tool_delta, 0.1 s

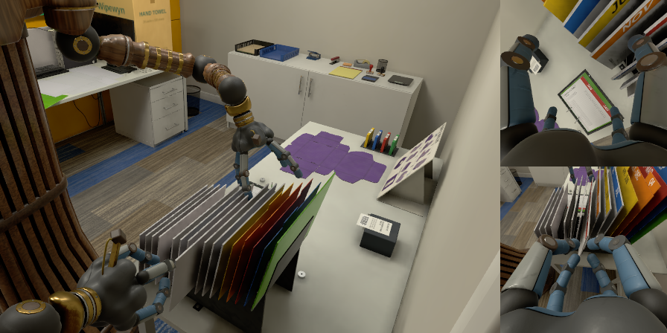R -160 582 503, 40 46 79, 49 62 -61, 28, tips 0 -24 179, 24 0 178, 0 24 179, -24 0 179. L 87 594 899, 42 87 -26, -53 0 -85, 195, tips 0 109 179, 110 0 179, 0 -110 179, -110 0 179. Base. Camera 896, 3 53 85, 100 -6 0

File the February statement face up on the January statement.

R503500513500500513499t500500500i500500500m500499500r500500500 Lt500500500i500500500m500500500r500500500 B500500500
